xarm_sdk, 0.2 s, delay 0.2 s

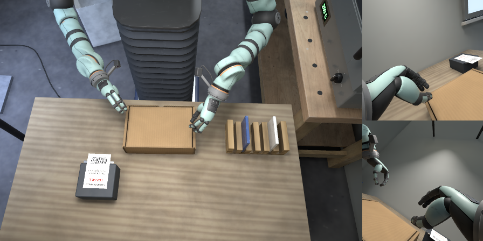R 434 -91 147, 57 61 -56, 61 15 78, 31, tips 13 18 104, 18 60 105, 4 63 105. L 487 140 157, 16 -50 -85, -98 1 -19, 11, tips 13 -26 105, 18 -48 106, 3 -52 105. Camera 822 108 977, -39 -1 -92, -4 100 1
right.set_servo_cartesian([434.1, -90.6, 147.2, 125.5, -16.6, 125.4])
right.set_gripper_position(326)
right.move_thumb(12.6, 18.2, 104.4)
right.move_index(17.7, 60.0, 105.2)
right.move_middle(3.7, 63.5, 105.3)
left.set_servo_cartesian([487.4, 140.2, 156.9, -167.2, -29.4, -97.1])
left.set_gripper_position(118)
left.move_thumb(12.7, -26.0, 104.5)
left.move_index(18.0, -47.7, 105.7)
left.move_middle(3.3, -51.8, 104.9)

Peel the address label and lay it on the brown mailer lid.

right.set_servo_cartesian([475.0, -159.2, 139.0, 118.7, -13.1, 114.1])
right.set_gripper_position(317)
right.move_thumb(12.6, 17.5, 104.4)
right.move_index(17.7, 60.8, 105.2)
right.move_middle(3.7, 60.4, 105.3)
left.set_servo_cartesian([490.7, 134.5, 154.8, -173.6, -25.4, -88.0])
left.set_gripper_position(1)
left.move_thumb(12.8, -34.0, 104.5)
left.move_index(18.0, -42.3, 105.2)
left.move_middle(3.3, -45.0, 105.0)
